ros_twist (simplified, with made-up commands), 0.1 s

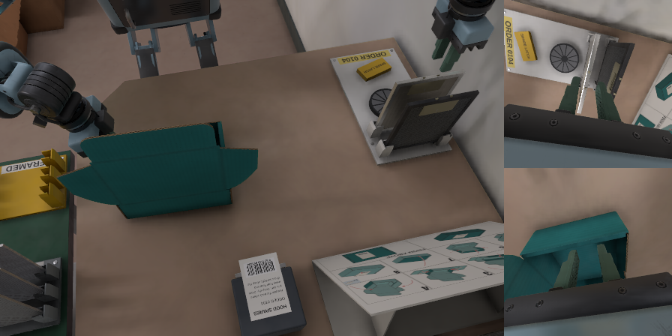R 520 -155 109, 4 26 -97, -100 8 -2, 30. L 544 547 245, 0 10 -99, 100 -1 0, 26. Base. Camera 1015 36 799, -48 11 -87, 23 97 0

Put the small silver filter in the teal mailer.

right_twist: {linear: {x: 0.000, y: 0.000, z: 0.000}, angular: {x: 0.00, y: 0.00, z: 0.00}}
right_gripper: {position: 0.030}
left_twist: {linear: {x: 0.002, y: -0.013, z: -0.125}, angular: {x: -0.17, y: 0.00, z: 0.00}}
left_gripper: {position: 0.026}
cmd_vel: {linear: {x: 0.000, y: 0.000}, angular: {z: 0.00}}
